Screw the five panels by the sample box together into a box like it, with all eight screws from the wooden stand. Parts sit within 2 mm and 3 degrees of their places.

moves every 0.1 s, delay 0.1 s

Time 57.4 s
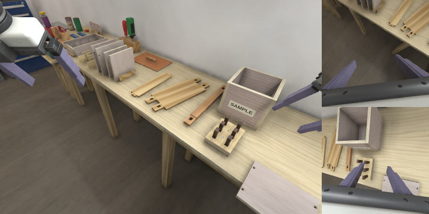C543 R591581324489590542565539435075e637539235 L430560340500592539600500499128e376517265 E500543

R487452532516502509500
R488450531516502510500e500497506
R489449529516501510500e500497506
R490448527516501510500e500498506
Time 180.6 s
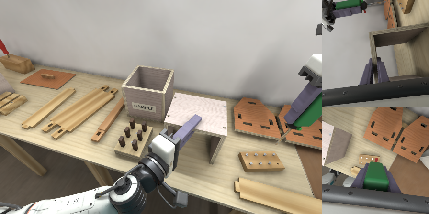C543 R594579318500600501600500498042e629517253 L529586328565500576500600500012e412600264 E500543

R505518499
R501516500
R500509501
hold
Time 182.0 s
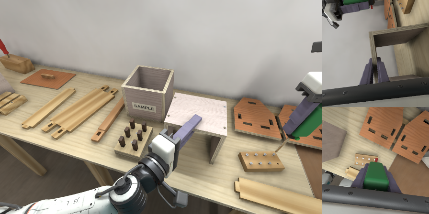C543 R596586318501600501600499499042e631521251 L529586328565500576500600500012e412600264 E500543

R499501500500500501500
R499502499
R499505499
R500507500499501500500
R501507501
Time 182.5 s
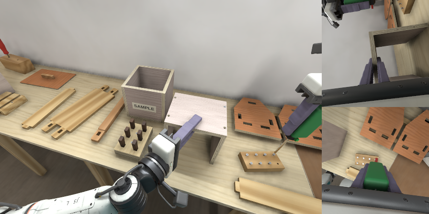C543 R595588317500600501600500499042e632522251 L529586329565500576500600500012e412600264 E500543

R501507501
hold
hold
hold
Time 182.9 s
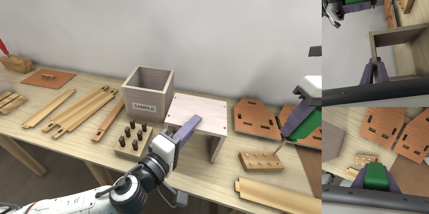C543 R595589317500600501600500498042e632522252 L529586329565500576500600500012e412600264 E500543

R501503500
R501495500e500496498
R500484500e499493498
R497475501e498491500
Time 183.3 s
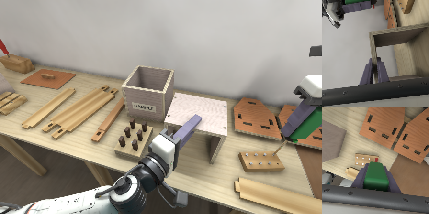C543 R595589317500600500600500498042e631521251 L529586329566500576500600500012e412600264 E500543

R493473501e497490502
R482473500500501500500e494486506
R471471499500503500500e490482510
R464470498500503500500e486479514
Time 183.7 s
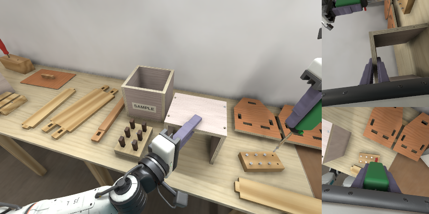C543 R591577317500600501600500497042e630517252 L529586328566500576500600500012e412600264 E500543

R463469498500502500500e484478515
R462468500500502500500e481476516
R462469501e479476516
R461470503e476476517
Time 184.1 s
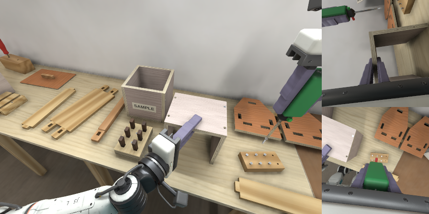C543 R577565316500600501600500494042e623507259 L529586328566500576500600500012e412600264 E500543

R460471504500499501500e474477517
R459474505500497501500e471479517
R461478506500497501500e471482516
R467483506500497501500e474486514
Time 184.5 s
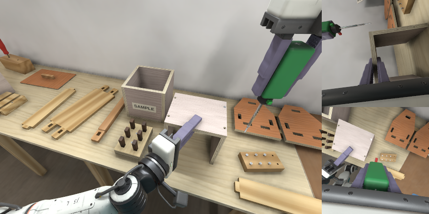C543 R557551317500600501600500495042e611497267 L529586329566500576500600500012e412600264 E500543

R475489505
R486499504500499500500
R495506502500499500500
R500506501
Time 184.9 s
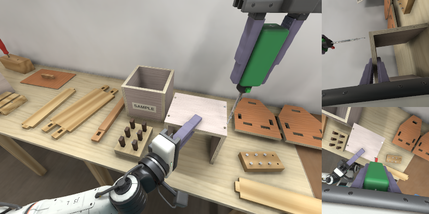C543 R546546319500600501600500498042e602492272 L529586329566500576500600500012e412600264 E500543

hold
hold
hold
R501502501
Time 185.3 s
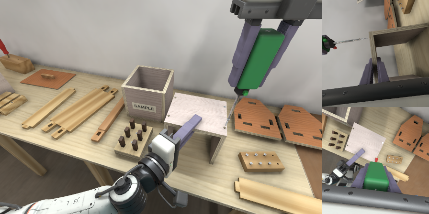C543 R546548319500600501600500499042e603493272 L529586328566500576500600500012e412600264 E500543

R501505501
R501509501
R501511501
R500512501
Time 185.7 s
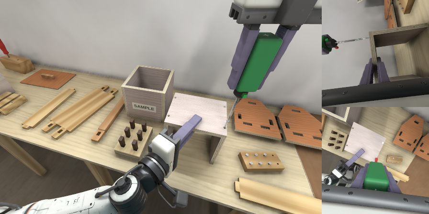C543 R546550319500600501600500499042e603494272 L529586328566500576500600500012e412600264 E500543

R500512501
R500510501
R501509501
L500511501
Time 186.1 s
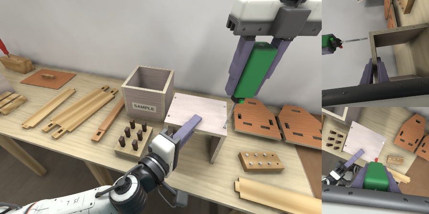C543 R546553319500600501600500498042e604495273 L529586329566500576500600500012e412600264 E500543

R501508502
R501507501 L500512501
hold
hold
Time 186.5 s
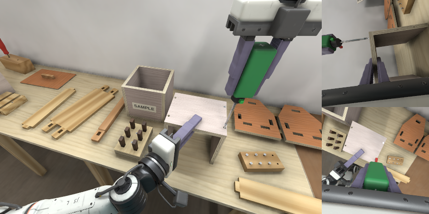C543 R546553319500600501600500499042e604495273 L529586329566500576500600500012e412600264 E500543

hold
L500511501
hold
hold
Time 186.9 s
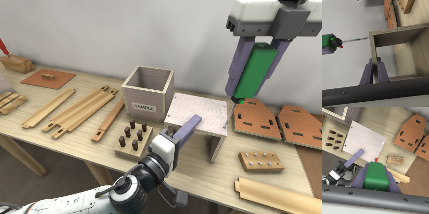C543 R546554319500600501600500499042e604496273 L529586329566500576500600500012e412600264 E500543

R501506501
hold
hold
R500506501
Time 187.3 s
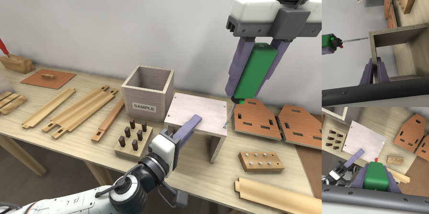C543 R546554319500600501600500499042e605496273 L529586329566500576500600500012e412600264 E500543

R500508501
R501510501
R501511502
R501511502
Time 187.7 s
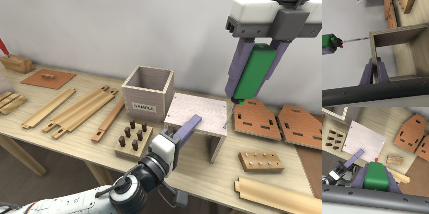C543 R546554319500600501600500499042e605496273 L529586329566500576500600500012e412600264 E500543

R501512502
hold
hold
hold
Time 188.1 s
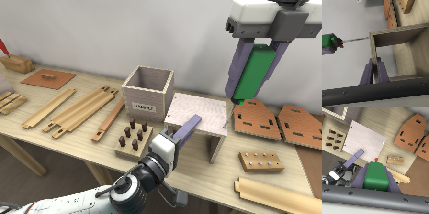C542 R546554320500600501600500499042e605496273 L529586329566500576500600500012e412600265 E500543

R501512501
hold
hold
R501512502
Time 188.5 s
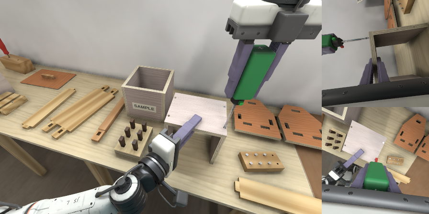C542 R546555319500600501600500499042e605496273 L529586329566500576500600500012e412600265 E500543

hold
hold
hold
hold
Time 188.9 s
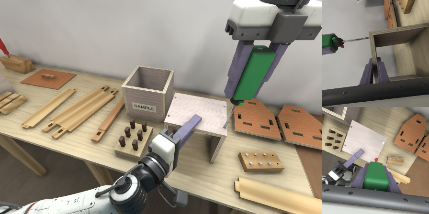C542 R546555319500600501600500499042e605496273 L529586329566500576500600500012e412600265 E500543

hold
R501511502
R501513502
R501515502
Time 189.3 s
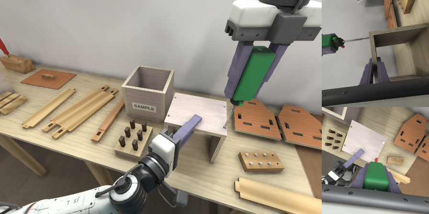C543 R546555319500600501600500500042e605496273 L529586329566500576500600500012e412600265 E500543

R501516502
R501517502
L500512501
R501517502
